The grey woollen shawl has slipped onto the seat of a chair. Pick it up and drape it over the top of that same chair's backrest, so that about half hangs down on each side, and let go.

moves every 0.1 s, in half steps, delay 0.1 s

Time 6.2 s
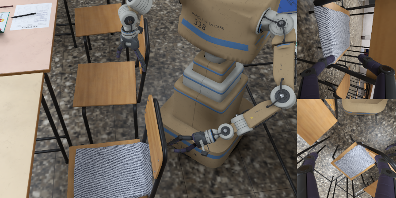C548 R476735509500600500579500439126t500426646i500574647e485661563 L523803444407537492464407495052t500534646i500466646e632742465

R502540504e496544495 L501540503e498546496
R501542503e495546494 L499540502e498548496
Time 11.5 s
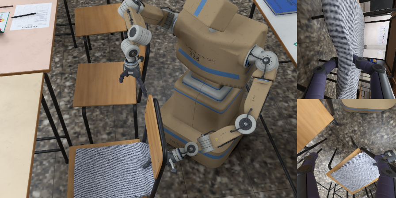C548 R476774510500600500579500439126t500426646i500574647e476701564 L492841440410536477464407495004t500515645i500494642e605790468

Lt500485494i500513494
Lt500484493i500515492
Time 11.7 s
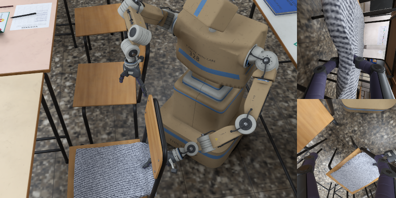C548 R476774510500600500579500439126t500426646i500574647e476701564 L491840440410536477465407495004t500515645i500494643e605790468

Lt500483493i500516492
Lt500482492i500517491
Lt500481491i500518490
L504498501t500481491i500520490
L518490503501504496500t500480491i500521489
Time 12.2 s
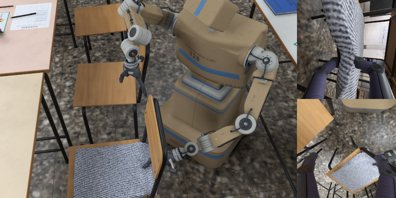C548 R476774510500600500579500439126t500426646i500574647e476701564 L491840440409535477465407495003t500514645i500494643e605790468

L534480504503506492500t500479490i500521488
L553468505507510490500t500477489i500522487
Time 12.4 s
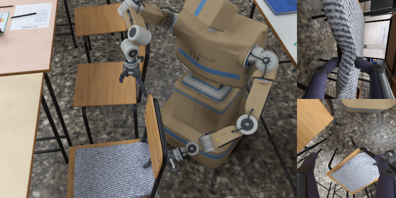C548 R476774510500600500579500439126t500426646i500574647e476701564 L493839440410537478463407495002t500514645i500495643e606790467

L568454508508514488500i500523486
L576438509509516487500t500477488i500525485
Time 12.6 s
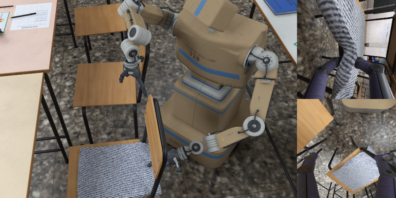C548 R476774510500600500579500439126t500426646i500574647e476701564 L499836440411541482460409494001t500513645i500495643e612788463

L578426510507516486500
L574420510506514487500t500477488
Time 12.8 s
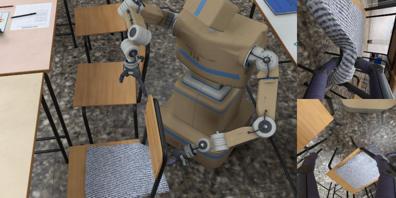C548 R476774510500600500579500439126t500426646i500574647e476701564 L507830441412546488455411493001t500513645i500495643e621783458

L572412509508512488500
L565408508507510490500
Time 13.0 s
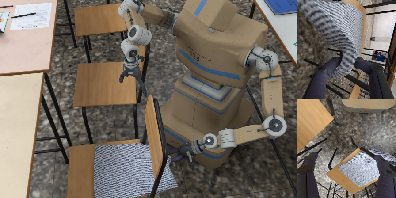C548 R476774510500600500579500439126t500426646i500574647e476701564 L515823442414550492451413494001t500513645i500495643e629776454

L559404507504508491500
L551400506504508491500
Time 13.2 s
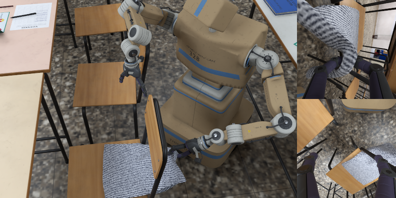C548 R476774510500600500579500439126t500426646i500574647e476701564 L521814443415553496448415493001t500513645i500495643e635770451

L544394506505506493500
L534392507503504495500
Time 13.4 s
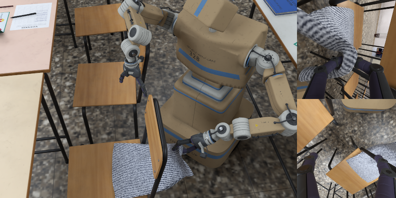C548 R476774510500600500579500439126t500426646i500574647e476701564 L527804444417555498445417494001t500513645i500495643e640764450

L525390505502504497500
L517386504
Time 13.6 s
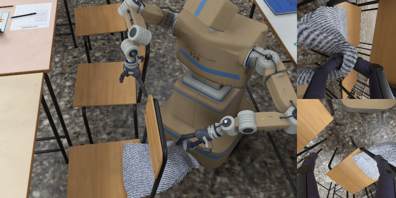C548 R476774510500600500579500439126t500426646i500574647e476701564 L530794444417556499444417493001t500513645i500495643e643758449

L509384504501502498500
L502384504498500499500e483438493
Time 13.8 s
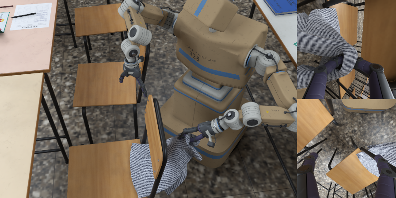C548 R476774510500600500579500439126t500426646i500574647e476701564 L532783444418557500444418493001t500513645i500495643e644752448

L499386504e479436495
L498388503499498502500
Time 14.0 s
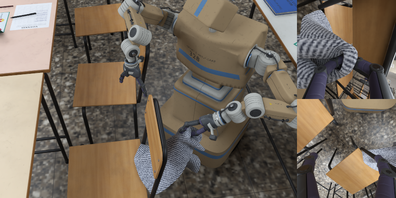C548 R476774510500600501579500439126t500426646i500574647e476701564 L532771444418557499443418494001t500513645i500495643e643746447

L496388502
L492390502498498503500
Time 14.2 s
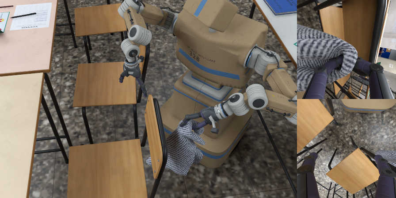C548 R476774510500600500579500439126t500426646i500574647e476701564 L532760444417556499444417493001t500513645i500495643e641740447

L489388502498496503500
L484392501498496503500
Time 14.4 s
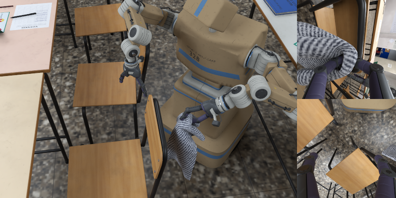C548 R476774510500600500579500439126t500426646i500574647e476701564 L531749444417555498445417494001t500513645i500495643e638734447

L479392502497496505500
L476408500495496504500
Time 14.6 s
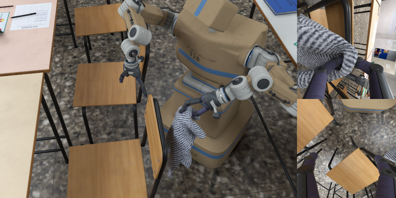C548 R476774510500600500579500439126t500426646i500574647e476701564 L529738444416554496446416493001t500513645i500495643e635728448

L474418499
L478440500498496503500
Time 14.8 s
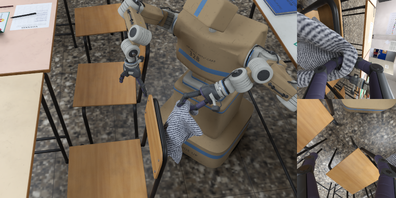C548 R476774510500600500579500439126t500426646i500574647e476701564 L526729444416553494447415494001t500513645i500495643e631722450

L483454500
L491472503
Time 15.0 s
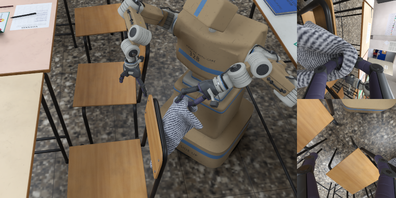C548 R476774510500600500579500439126t500426646i500574647e476701564 L524724443415553493448415493001t500513645i500495643e628717451

L496488502
hold
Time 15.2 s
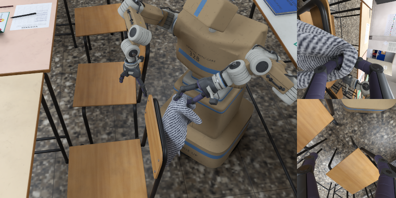C548 R476774510500600500579500439126t500426646i500574647e476701564 L523722443415552493448415493001t500513645i500495643e626715452

hold
hold
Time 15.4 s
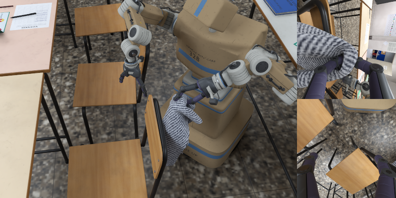C548 R476774510500600500579500439126t500426646i500574647e476701564 L523722443415552493448415494001t500513645i500495643e626715452

hold
hold
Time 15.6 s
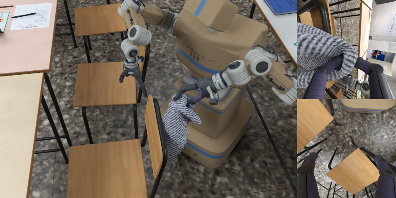C548 R476774510500600500579500439126t500426646i500574647e476701564 L523722443415552493448415494001t500513645i500495643e626715452

hold
hold
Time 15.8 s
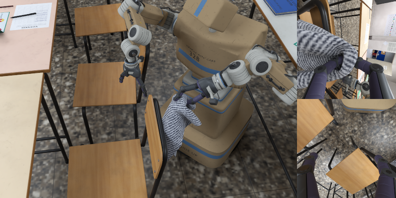C548 R476774510500600500579500439126t500426646i500574647e476701564 L523722443415552493448415494001t500513645i500495643e626715452

hold
hold
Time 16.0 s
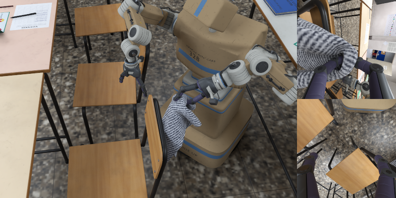C548 R476774510500600500579500439126t500426646i500574647e476701564 L523722443415552493448415494001t500513645i500495643e626715452

hold
hold
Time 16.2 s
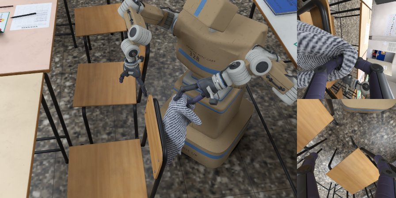C548 R476774510500600500579500439126t500426646i500574647e476701564 L523722443415552493448415494001t500513645i500495643e626715452

hold
hold
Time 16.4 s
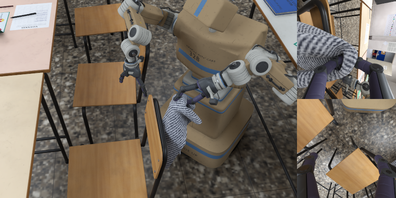C548 R476774510500600500579500439126t500426646i500574647e476701564 L523722443415552493448415494001t500513645i500495643e626715452

hold
hold
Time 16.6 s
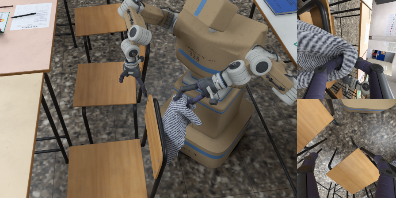C548 R476774510500600500579500439126t500426646i500574647e476701564 L523722443415552493448415494001t500513645i500495643e626715452

hold
hold
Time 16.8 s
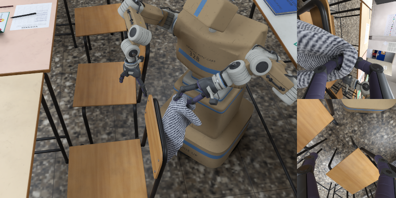C548 R476774510500600500579500439126t500426646i500574647e476701564 L523722443415552493448415494001t500513645i500495643e626715452

hold
hold
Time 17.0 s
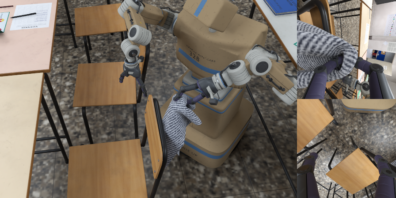C548 R476774510500600500579500439126t500426646i500574647e476701564 L523722443415552493448415494001t500513645i500495643e626715452

hold
hold
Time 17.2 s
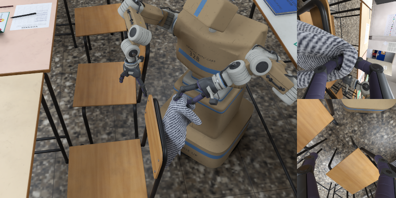C548 R476774510500600500579500439126t500426646i500574647e476701564 L523722443415552493448415494001t500513645i500495643e626715452

hold
hold
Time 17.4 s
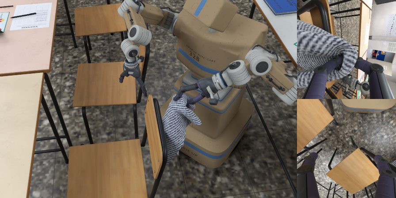C548 R476774510500600500579500439126t500426646i500574647e476701564 L523722443415552493448415494001t500513645i500495643e626715452

hold
hold
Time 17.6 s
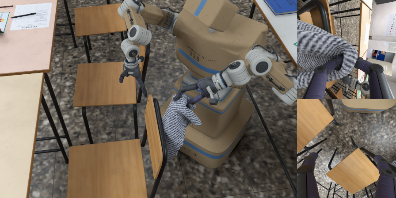C548 R476774510500600500579500439126t500426646i500574647e476701564 L523722443415552493448415494001t500513645i500495643e626715452

hold
hold
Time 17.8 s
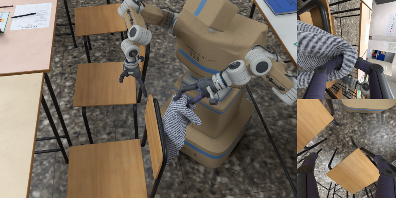C548 R476774510500600500579500439126t500426646i500574647e476701564 L523722443415552493448415494001t500513645i500495643e626715452

hold
hold
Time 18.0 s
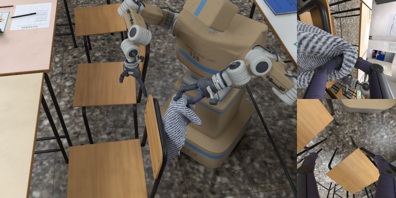C548 R476774510500600500579500439126t500426646i500574647e476701564 L523722443415552493448415494001t500513645i500495643e626715452

hold
hold
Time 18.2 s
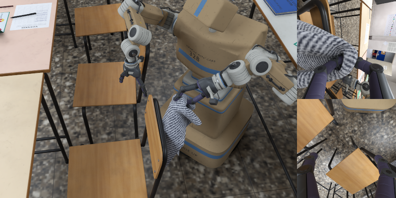C548 R476774510500600500579500439126t500426646i500574647e476701564 L523722443415552493448415494001t500513645i500495643e626715452

hold
hold
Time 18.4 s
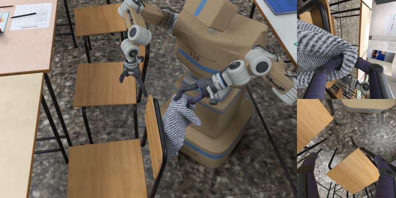C548 R476774510500600500579500439126t500426646i500574647e476701564 L523722443415552493448415494001t500513645i500495643e626715452

L484494501497498501500
L467492499496498502500
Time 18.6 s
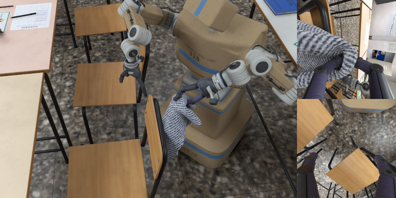C548 R476774510500600500579500439126t500426646i500574647e476701564 L523722443415552493448415494001t500513645i500495643e626715452

L443490497498498503500
L433490495498496503500
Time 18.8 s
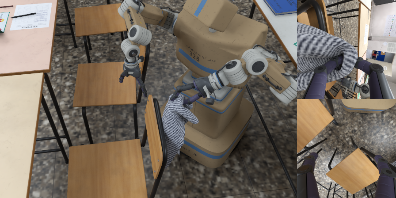C548 R476774510500600500579500439126t500426646i500574647e476701564 L519721443415551491449414494001t500513645i500495643e623715453

L424492494495494504500
L420498493495494504500
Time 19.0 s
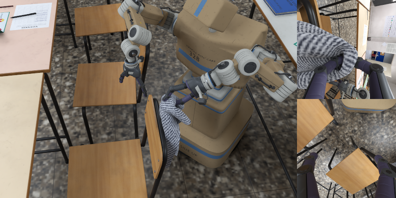C548 R476774510500600500579500439126t500426646i500574647e476701564 L511720442414551490450414494001t500513645i500495643e617713454

L418506492495494504500
L420516493494494501500
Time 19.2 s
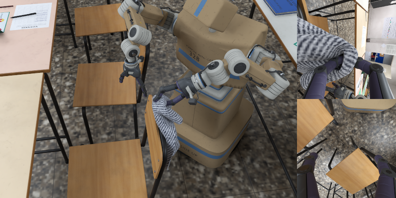C548 R476774510500600500579500439126t500426646i500574647e476701564 L503721441414550488450413494001t500513645i500495643e610712456

L422526492494494501500
L429534494494492498500
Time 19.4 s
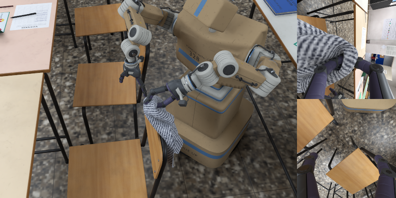C548 R476774510500600500579500439126t500426646i500574647e476701564 L494723440415550485450413495001t500513645i500495643e603712459

L436546494494492498500
L440552495495494497500
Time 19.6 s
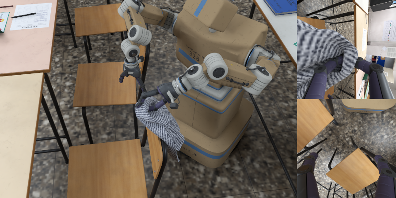C548 R476774510500600500579500439126t500426646i500574647e476701564 L487727439415550482450414495001t500513645i500495643e596712462

L450562495496494495500
L458566498496494492500
